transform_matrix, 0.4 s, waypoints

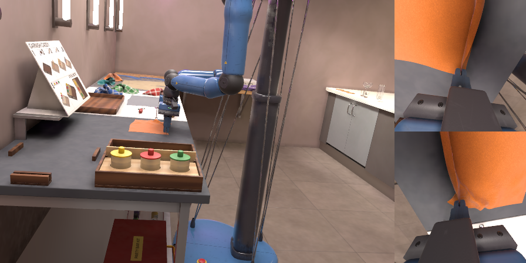R 348 -161 870, 4 1 -100, 98 17 4, 2. L 318 38 872, 6 1 -100, -98 -17 -6, 2. Base. Camera 124 1554 1286, 3 -97 -26, -99 -6 10
right matrix: -0.172 0.984 0.044 0.348 0.985 0.172 0.006 -0.161 -0.001 0.044 -0.999 0.870; gripper: 0.002
left matrix: 0.170 -0.984 0.058 0.318 -0.985 -0.170 0.008 0.038 0.002 -0.059 -0.998 0.872; gripper: 0.002
base: 0.000 0.000 0.000

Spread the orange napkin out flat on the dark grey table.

right matrix: -0.170 0.977 0.131 0.349 0.985 0.169 0.021 -0.161 -0.002 0.133 -0.991 0.866; gripper: 0.003
left matrix: 0.171 -0.977 0.130 0.315 -0.985 -0.170 0.024 0.039 -0.002 -0.132 -0.991 0.865; gripper: 0.003
